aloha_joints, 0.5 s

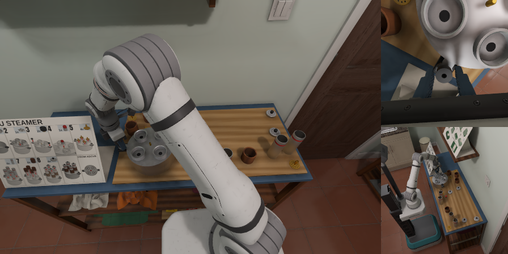R joints -45 38 98 0 44 101, 460 393 126, 0 0 -100, -83 -55 0, 36. Torso joints 506. Base. Camera 0 143 753, 64 -6 -77, -10 -100 0
[-0.778, 0.661, 1.708, -0.008, 0.773, 1.771, 0.33, 0.506, 0.000, 0.000, 0.000]

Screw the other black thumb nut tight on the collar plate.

[-0.780, 0.661, 1.709, -0.018, 0.771, 0.563, 0.33, 0.506, 0.000, 0.000, 0.000]
